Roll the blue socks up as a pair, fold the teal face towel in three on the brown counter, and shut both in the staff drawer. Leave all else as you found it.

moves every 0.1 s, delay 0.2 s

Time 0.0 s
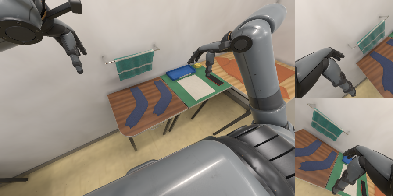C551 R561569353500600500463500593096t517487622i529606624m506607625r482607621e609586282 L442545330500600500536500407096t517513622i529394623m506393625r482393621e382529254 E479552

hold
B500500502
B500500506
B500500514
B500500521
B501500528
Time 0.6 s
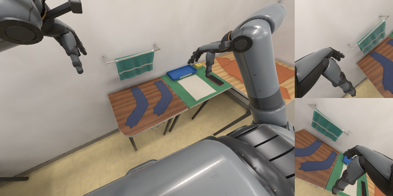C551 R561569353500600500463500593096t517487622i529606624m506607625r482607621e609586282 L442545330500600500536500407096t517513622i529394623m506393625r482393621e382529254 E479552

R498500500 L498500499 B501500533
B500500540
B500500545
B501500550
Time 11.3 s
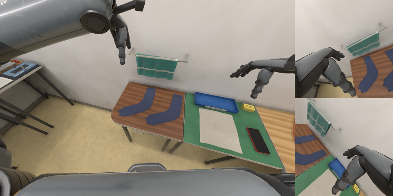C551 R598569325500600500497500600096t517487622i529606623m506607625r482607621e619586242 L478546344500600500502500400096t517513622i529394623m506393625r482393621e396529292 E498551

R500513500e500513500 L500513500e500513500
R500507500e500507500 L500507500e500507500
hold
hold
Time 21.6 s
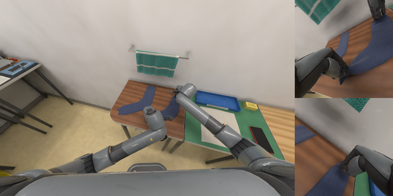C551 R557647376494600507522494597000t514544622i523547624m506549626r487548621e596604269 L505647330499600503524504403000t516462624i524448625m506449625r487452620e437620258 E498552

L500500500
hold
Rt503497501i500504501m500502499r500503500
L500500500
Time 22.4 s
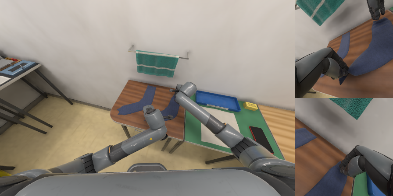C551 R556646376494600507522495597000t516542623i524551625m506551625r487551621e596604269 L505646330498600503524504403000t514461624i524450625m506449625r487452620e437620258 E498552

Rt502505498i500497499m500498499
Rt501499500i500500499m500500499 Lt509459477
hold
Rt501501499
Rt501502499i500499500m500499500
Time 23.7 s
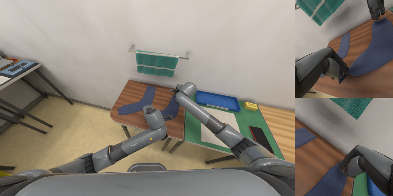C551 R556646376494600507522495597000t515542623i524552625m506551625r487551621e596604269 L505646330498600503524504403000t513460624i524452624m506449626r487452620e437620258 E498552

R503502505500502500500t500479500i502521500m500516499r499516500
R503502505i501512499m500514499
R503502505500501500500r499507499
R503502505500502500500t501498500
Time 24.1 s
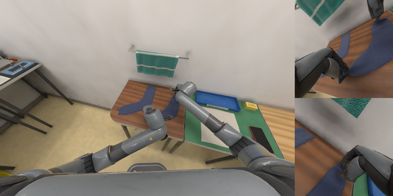C551 R558647378494600507525495597033t516521623i526572626m506569625r485569622e595604270 L505646330498600503524504403000t513460624i524452624m506449626r487452620e437620258 E498552

R503502506t501500500
R502502505500501500500
R502504504500502500500
R502505504
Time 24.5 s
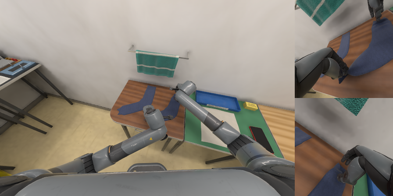C551 R559648381494600507527495596040t517518623i526575625m506574624r485574621e594604272 L505646330498600503524504403000t513460624i524452624m506449626r487452620e437620258 E498552

R501507504
R501510503
R501512502
R501513501
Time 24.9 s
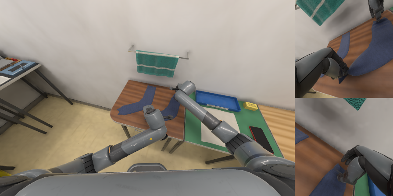C551 R559651382494600507528495596040t517519623i526575625m506574624r485575621e592604273 L505646330498600503524504403000t513460624i524452624m506449626r487452620e437620258 E498552

R500514501
R499510500
Rt501501501
hold
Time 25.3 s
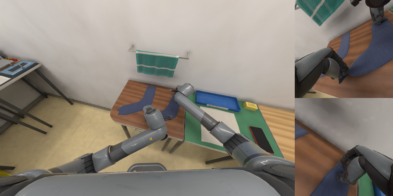C551 R560655383494600507528495596040t516518623i526575625m506574624r485575621e591605273 L505646330498600503524504403000t513460624i524452624m506449626r487452620e437620258 E498552

hold
R501505500
R501504500t501502500i500496499m500498500r500498500
R500504499t501505500i499493499m500495500r500496500
Rr500496500
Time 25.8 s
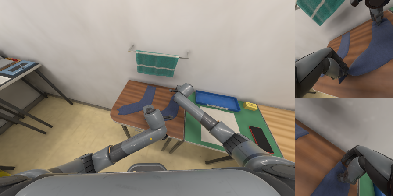C551 R560655384494600507528495596039t516519624i526575625m506574624r485575621e591605274 L505646330498600503524504403000t513460624i524452624m506449626r487452620e437620258 E498552

R499504498m500495500r500496500
R499504498t500504500i500496500m500495500r500496500
R499504498t500504500r500496500
R500504498t501504500i500497500m500495500r500496500
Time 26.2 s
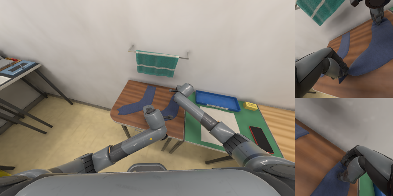C551 R560655383494600507528495596030t516523623i525568624m506569624r485570621e591605273 L505646330498600503524504403000t513460624i524452624m506449626r487452620e437620258 E498552

R500504498t501504500i500496500m500495500r500496500
R500504498t501504500m500495500r500496500
R499504498t501505500i500496500m500495500r500496500
R499504498i500496500m500495500r500496500
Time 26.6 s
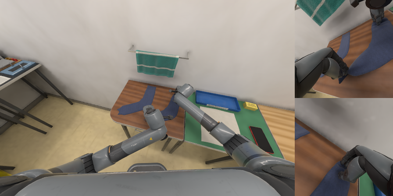C551 R559655382494600507528495596021t516526623i525564624m506563624r486565621e592606272 L505646330498600503524504403000t513460624i524452624m506449626r487452620e437620258 E498552

R499504498t500505500i500496500m500495500r500496500
R499504498t500505500i500496500m500495500r500496500
R500504498i500496500m500495500r500496500
R500504498t501505500i500496500m500495500r500496500
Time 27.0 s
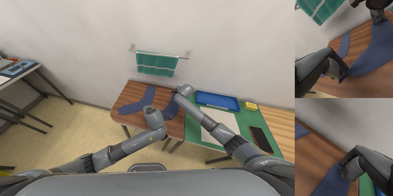C551 R559655381494600507528495596012t516530623i525559624m506557625r486560621e592606272 L505646330498600503524504403000t513460624i524452624m506449626r487452620e437620258 E498552

R500504498t501505500i500496500m500495500r500495500
R500503498t501505500i500496500m500495500r500495500
R500503498t500505500i500495500m500495500r500495500
Rt500505500i500495500r500495500
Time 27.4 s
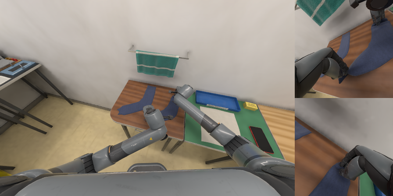C551 R559655381494600507528495596002t517535624i524555625m506551625r487555621e592606271 L505646330498600503524504403000t513460624i524452624m506449626r487452620e437620258 E498552

R499504498t500506500i499494499r500495500
R499503497t501510497i500494498m500495498
R498496496t503526490i499485494m500491495
R496487495t506539480i498477489m500486492e505497499
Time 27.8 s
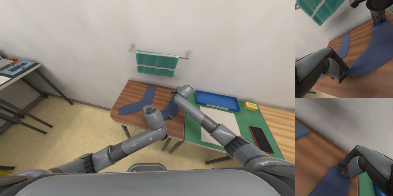C551 R558655380495600508528494596000t516536625i524552626m506550626r487549621e592606271 L505646330498600503524504403000t513460624i524452624m506449626r487452620e437620258 E498552

R494478494t507543476i498474487m500485491r500499500e506496500
R492476492e505497500
R495484494
hold
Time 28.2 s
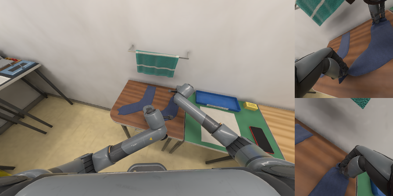C551 R556648377495600507528495596000t516537624i524551625m506550626r487548621e594605270 L505646330498600503524503403000t513460624i524452624m506449626r487452620e437620258 E498552

hold
hold
hold
hold
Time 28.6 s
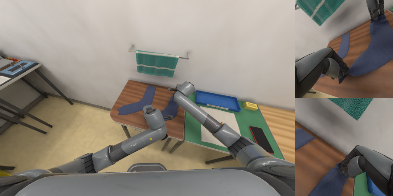C551 R555646376495600507528495596000t516537624i524551625m506550626r487547621e594605270 L505646330498600503524504403000t513460624i524452624m506449626r487452620e437620258 E498552

hold
R479491503505497499500 L481491500500499500500
R459482505510494498500 L462481500500498500500e475498493
R451478506512493497500 L454478499500497500500e471497491
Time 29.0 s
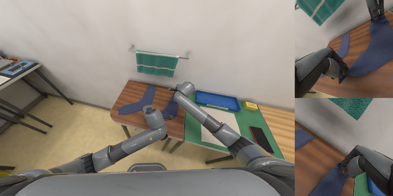C551 R555645377495600508528494596000t516537624i524551625m506550626r487547621e593605270 L504645330498600503524503403000t513460624i524452624m506449626r487452620e435620257 E498552

R452479507513494497500 L455480500500497500500e474496490
R457484508512494497500 L459484503499497500500e477496491
R463491511510495498500 L464489507
R467498515509496499500 L468496511500498501500
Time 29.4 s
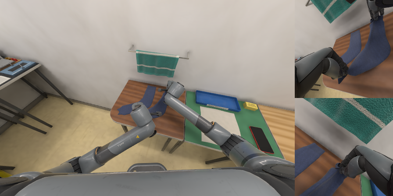C551 R534636380497597526518475595000t516537624i524551625m506550626r487547621e586608275 L485636330499600503528503404000t513460624i524452624m506449626r487452620e423619253 E498552

R470504518509496499500 L471502515
R474511521508498499500 L475509519
R478517523507499499500 L478514522
R481520525507499499500e477497515 L480517524
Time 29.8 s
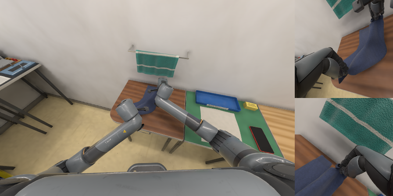C551 R520636388498592538511462592000t516537624i524551625m506550626r487547621e576609280 L471635336498600503530503405000t513460624i524452624m506449626r487452620e417617251 E498552

R483521525506500500500e476495516 L482518524
R483521522504500500500 L483518521
R484520516 L483517516
R488517506498500501500 L485517507
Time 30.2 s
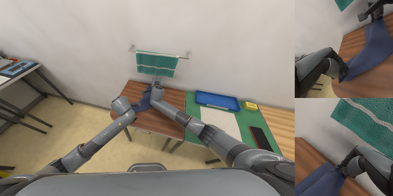C551 R511645399499589546511454588000t516537624i524551625m506550626r487547621e565607286 L462643346498600503530503405000t513460624i524452624m506449626r487452620e414615253 E498552

R491514497495500501500 L487517499
R494511493492500501500 L491516495
R497508493490500501500t507541477i498476487 L494516495t510462478i498521488e494498492
R498504497492500501500t505531485i499486493m500493494r500505501 L497510497t508473486i499511494m500509494r500495501
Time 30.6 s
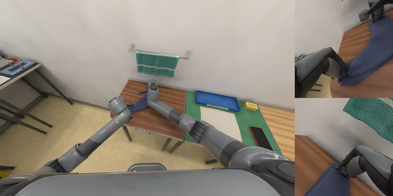C551 R506652401498590543511458590000t516537624i524551625m506550626r487547621e559606288 L456650349498600503530503405000t512459623i523454623m506447626r487452620e411615250 E498552

R499501500t502507496i500504500m500507498r499514501 Lt506497497i501490501m500494498r499485501
R501500501t501490500i501510499m500513500r498518500 L500500500t505515500i502480501m500486498r498482501
R501499501499500500500t501486500i501515500m500517500r499513500 Lt505519501i502477501m500486499
R501499501t501483501i502517499m500514500r499509499 Lt505521502i502480500m500488500r499491500
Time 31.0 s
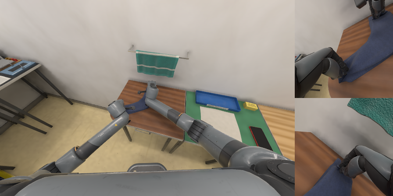C551 R505654399497594534511466594000t516539623i524554625m506554625r487555622e558606289 L455654348498600503530503405000t512458622i524451623m506443625r487444621e410614249 E498552

R500499501499500500500t500490500i501510500m500506499 Lt501509501i501492500m500495500r500495499
R501499501t500494500i500503500r500503500 Lt500502500i500499500m500499500
R501500501499500500500 L501500500t499498500
R501500501r500501500
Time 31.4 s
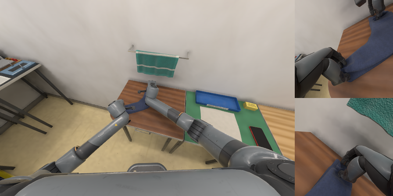C551 R505653400497594533511468594028t517525623i526570624m506569625r486567621e558605290 L455654348498600503530503405032t518478624i526429624m506430624r486432621e410614249 E498552

R500498501t499496501i500501500m500502500r500502500 L501499500
R500492501501499500500t499496501
R500485501503498500500
R501482500504498500500t500501500 L500500500
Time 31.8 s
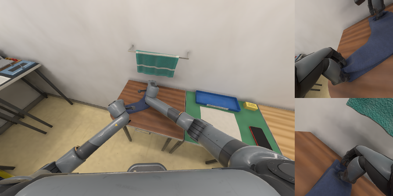C551 R506653400497595532511468594030t517522623i526569625m506569624r485569621e558605290 L455654348498600503530504405029t517476624i526431624m506431625r485431621e411614249 E498552

R500482499504498500500
R500489500503499500500t500503500
hold
R500500500
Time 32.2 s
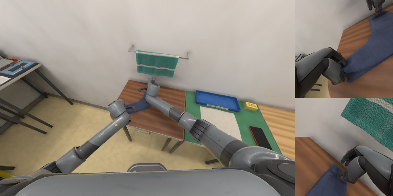C551 R506645400496593537508463593032t517522624i526570625m506570624r485570621e561605289 L455654348498600503530503405029t517476624i526431624m506431625r485431621e411614249 E498552

hold
R500499498t500499500i500501500m500501500r500502500 L501500500
R499497491499498500500 L505500502
R499494483498496500500t500497500i500502500m500502500r500503500e514503494 L509500504
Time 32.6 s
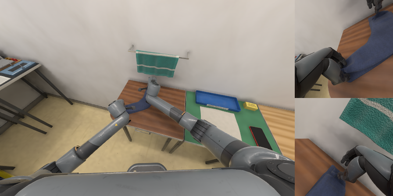C551 R506645400496592538508463592031t517523624i526570625m506571624r485570621e562606289 L455654348498600503530503405029t517476624i526431624m506431625r485431621e411614249 E498552

R501492481496495500500i500502500m500502500e519502493 L508501504
R505493481495494500500i500502500 L505503502
R506492482495494500500 L501504500
R507492483494494500500t500498500i500502500m500502500r500502500 L498504499
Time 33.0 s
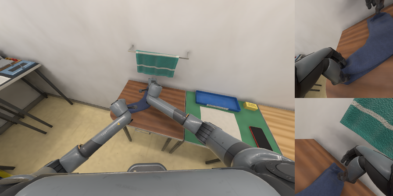C551 R506642392493594533501467594035t517521624i526572625m506573625r485573621e569607286 L458654349498600503530503405029t517476624i526431624m506431624r485431621e413615251 E498552

R508494483496492499500i500502500 L489503496
R509497482498490498500r500502500 L479503494i500500501
R509498481499489497500 L475503492
R508498481499490497500 L473503492
